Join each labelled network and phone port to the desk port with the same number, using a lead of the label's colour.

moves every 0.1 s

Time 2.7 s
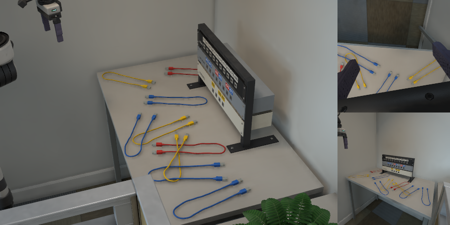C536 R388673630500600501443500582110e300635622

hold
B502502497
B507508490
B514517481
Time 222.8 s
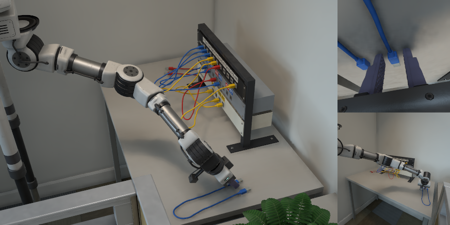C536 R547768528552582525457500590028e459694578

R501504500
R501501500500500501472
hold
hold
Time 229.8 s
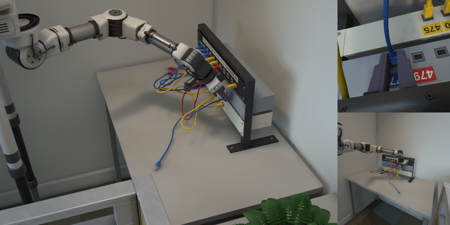C536 R547731602554582518470499595015e444671646

hold
hold
R498498500
R492489497500501500500
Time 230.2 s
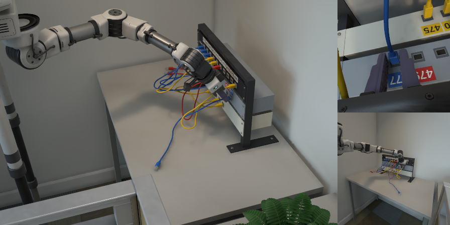C536 R546730602554582518470499595018e444671646

R484479495500501500510
R475474492500504500500
R469474489499507501500e484482517
R459475486499512502500e478482522
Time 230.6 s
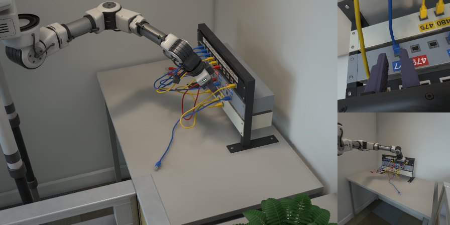C536 R535720598555583513477499597024e439666652

R450475482499516502500e473482524
R444478478500521502500e470487525
R445484475500525503500e471491522
R455492475500528504500e476497518
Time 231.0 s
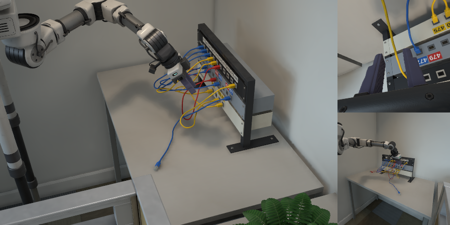C536 R513712589553584496508499600028e427660662

R465502476500530504500e483503512
R474509476500530504500e490505507
R478512477501530504500
R479513477502530503500
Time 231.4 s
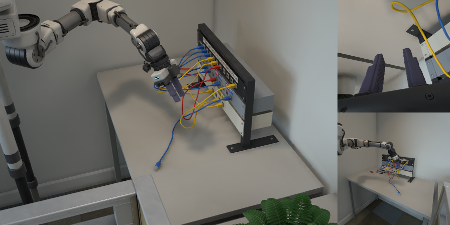C536 R502716580542588477549499587028e422662665

R480513478502530503500
R480513478502529503500
R481513478502529503500e508508495
R480513478502530502500e511507494
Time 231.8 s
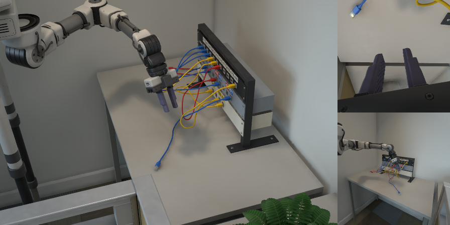C536 R494722571526590465581500559028e424666664

R480513478503530502500
R480514479503529501500
R480516480503529501500
R483520483503528501500
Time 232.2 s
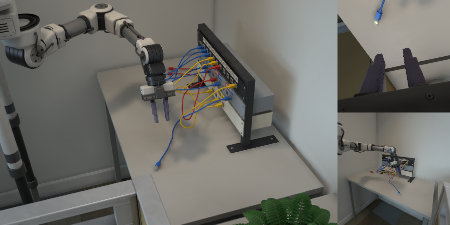C536 R486728562508592462598500520028e429670660

R486523487504527500500e515510487
R490526491503524500500e513509488
R493528494503521500500
R496531497502518500500
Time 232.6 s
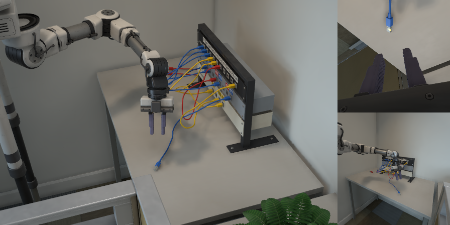C536 R482739558495594465599500487028e435675655

R497533499502518499500
R498532501502516499500
R499529501502513499500e506510492
R499518501501508500500
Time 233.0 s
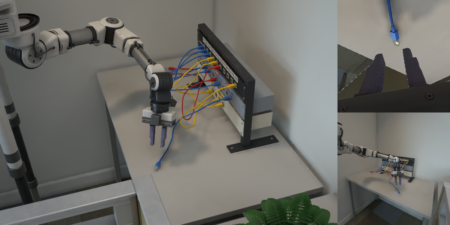C536 R481752559489594469594500467028e438681651

R500507501
hold
hold
R501512497493500502500
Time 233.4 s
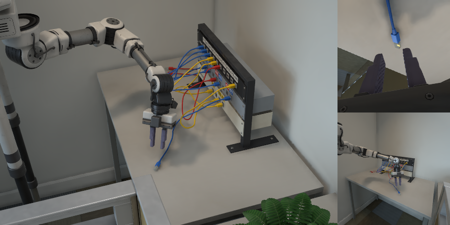C536 R481752559488594469594500465028e438682651

R501524494486500505500
R501532493483500506500
R501531493484500505500e485539498
R500528494489501503500e491528496
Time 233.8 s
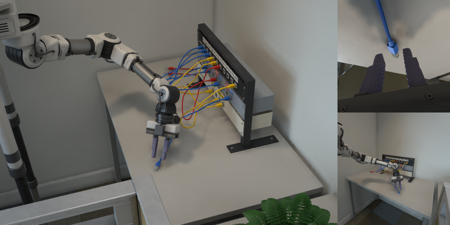C536 R482765556481583448594500465028e432697651

R499523497495500502500
R500514499
R500505500500500500500
hold
